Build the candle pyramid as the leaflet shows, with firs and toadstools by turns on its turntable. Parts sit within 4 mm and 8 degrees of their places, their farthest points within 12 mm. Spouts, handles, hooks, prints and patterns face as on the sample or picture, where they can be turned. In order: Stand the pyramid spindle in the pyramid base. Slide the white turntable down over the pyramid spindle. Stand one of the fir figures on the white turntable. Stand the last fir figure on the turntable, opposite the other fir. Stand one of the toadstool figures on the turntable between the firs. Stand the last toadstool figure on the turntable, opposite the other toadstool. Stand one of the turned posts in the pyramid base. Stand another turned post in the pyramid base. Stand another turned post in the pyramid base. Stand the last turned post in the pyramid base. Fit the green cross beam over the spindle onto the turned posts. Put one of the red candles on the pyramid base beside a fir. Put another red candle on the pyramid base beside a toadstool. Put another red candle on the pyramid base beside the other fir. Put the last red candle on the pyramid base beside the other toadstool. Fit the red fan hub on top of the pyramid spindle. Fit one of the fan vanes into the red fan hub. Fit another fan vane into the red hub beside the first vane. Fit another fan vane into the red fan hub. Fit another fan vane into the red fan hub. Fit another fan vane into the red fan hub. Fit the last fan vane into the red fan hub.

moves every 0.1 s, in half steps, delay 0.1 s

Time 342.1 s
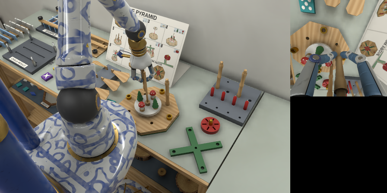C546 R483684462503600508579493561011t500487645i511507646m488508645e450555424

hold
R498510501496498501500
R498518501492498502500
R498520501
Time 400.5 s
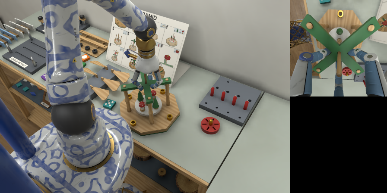C546 R489672438498600500591502542041t500467647i528520647m485509642e445551405

Rt500499500i501500500
Rt500501500
hold
R500492500
R500480500
R504468499500502500500i499500500
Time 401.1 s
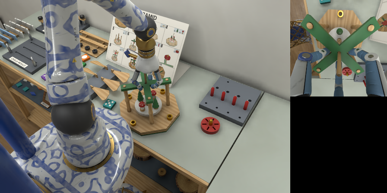C546 R489672438498600500591502542043t500466647i529521646m484510642e445550405

R513460500500504500500i498498500m495503501
R536466501500508500500t500501500i498497500m491505503
R563480500500512500500i499497500m490505504
R587496501500514500500i500498500m492504503
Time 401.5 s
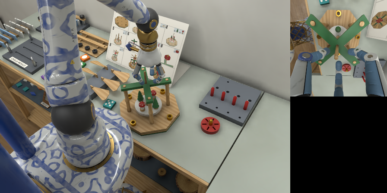C546 R492664438498600500592502539045t500466647i528519646m480512643e445548401

R601508501500516500500
R609514500499518498500m497502501
R612516501499518498500e559546552
R612516501499518498500i500499500e564550547
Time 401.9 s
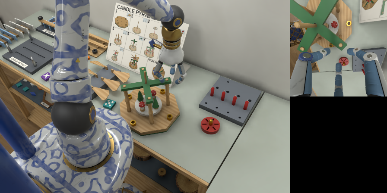C546 R513664438498600500596502527049t500467647i528517646m473516646e455555410

R612518501501518497500e569554537
R612518501501516497500e573556529
R610516502501516497500
R610518502501518497500
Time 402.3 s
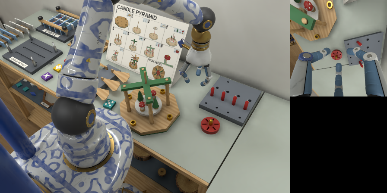C546 R538668438498600500599502515050t500467647i528517646m472516647e471567419

R609520500501518497500
R608528501501518497500
R604540502501518497500
R587554501501516497500
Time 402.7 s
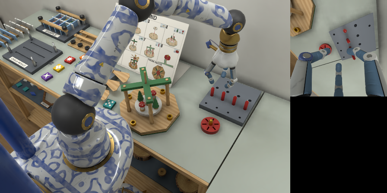C546 R562672438498600500600502501050t500467647i528516646m472516647e489582421

R561566501501514497500
R537562503501512497500
R518548503503508497500
R506530500501506497500
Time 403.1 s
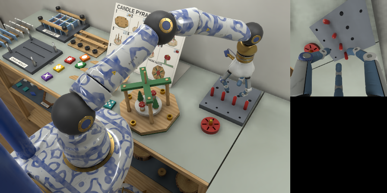C546 R575683438498600499600501492050t500467647i528516646m472516647e502600418

hold
R499502503
hold
hold
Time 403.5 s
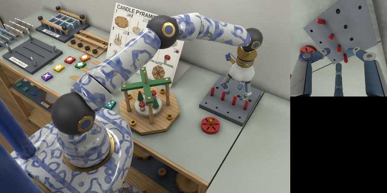C546 R577689439500600500599500488050t500467647i528516646m472516647e503602418

hold
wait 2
R502510499501498497500t500506500i496497500m505497500
R503524501t500512500i491494500m510494500
R501538502t500513500i490494500m510494500
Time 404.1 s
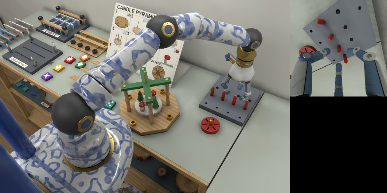C546 R577690439501600500599500489048t500468647i528516646m473516647e502602419

R500544500t500513500i490494500m511494500
R499538498t500512500i489494500m511493500
R500524500t500506500i491495500m505497500
R500512500t500504500i495497500m505497500
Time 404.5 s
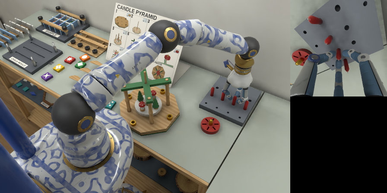C546 R577698439501600500599499489018t500485647i516509647m485509647e504606419

R500504500t500503498i497499498m504498498
Rt500508496i493496495m510494494
Rt500511494i488493492m514492491
Rt500509495i490494494m511493493
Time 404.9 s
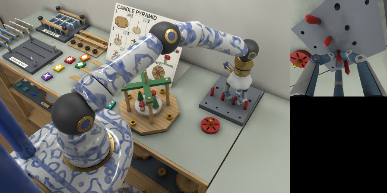C546 R577700439501600500599499489010t500488647i512507646m488507647e504607419

Rt500508496i490495495
Rt500508496
hold
R500498500
